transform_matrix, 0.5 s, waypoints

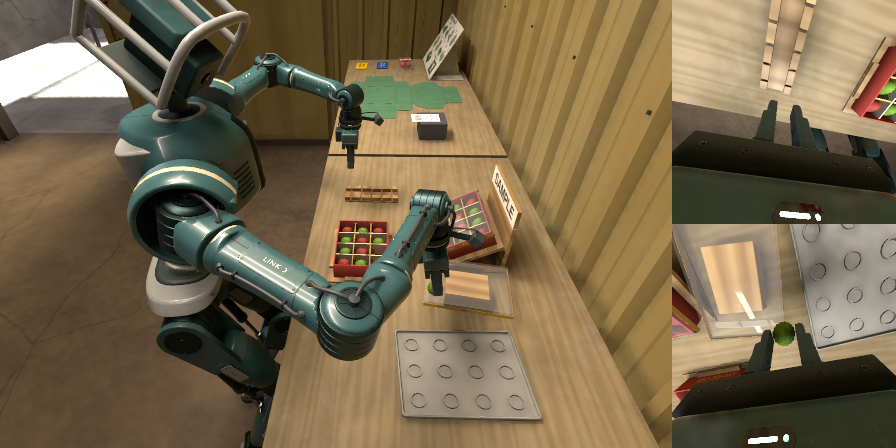R 510 -218 111, 16 -6 -99, -26 -97 1, 32. L 419 297 140, -1 -1 -100, -24 -97 1, 20. Base. Camera 224 -758 746, 10 78 -62, 99 -16 -4
right matrix: 0.953 -0.256 0.162 0.510 -0.250 -0.967 -0.057 -0.218 0.172 0.014 -0.985 0.111; gripper: 0.032
left matrix: 0.970 -0.244 -0.007 0.419 -0.244 -0.970 -0.006 0.297 -0.006 0.008 -1.000 0.140; gripper: 0.020
base: 0.000 0.000 0.000

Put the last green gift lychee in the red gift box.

right matrix: 0.954 -0.255 0.159 0.448 -0.249 -0.967 -0.054 -0.054 0.167 0.012 -0.986 0.109; gripper: 0.030
left matrix: 0.970 -0.244 -0.007 0.419 -0.244 -0.970 -0.006 0.297 -0.005 0.008 -1.000 0.140
